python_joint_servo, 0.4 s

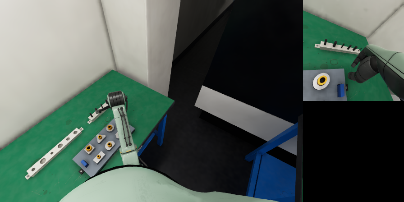R joints 7 17 107 2 -88 -3, 651 -40 104, -3 0 -100, 100 -5 -3, 11, tips 19 35 149, 21 77 150, 8 53 88, -13 49 79. Torso joints 664. Base. Camera 100 -31 819, 58 -26 -77, -41 -91 0
arm.servo_j([0.116, 0.288, 1.869, 0.035, -1.543, -0.059])
arm.gripper.move(0.011)
arm.move_thumb(0.019, 0.035, 0.149)
arm.move_index(0.021, 0.077, 0.150)
arm.move_middle(0.008, 0.053, 0.088)
arm.move_ring(-0.013, 0.049, 0.079)
torso.move(0.664)
base.move(0.000, 0.000, 0.000)

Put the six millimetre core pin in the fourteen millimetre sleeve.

arm.servo_j([0.123, 0.494, 1.549, 0.008, -1.411, -0.022])
arm.gripper.move(0.010)
arm.move_thumb(0.020, 0.035, 0.149)
arm.move_index(0.021, 0.078, 0.150)
arm.move_middle(0.008, 0.052, 0.089)
arm.move_ring(-0.013, 0.048, 0.079)
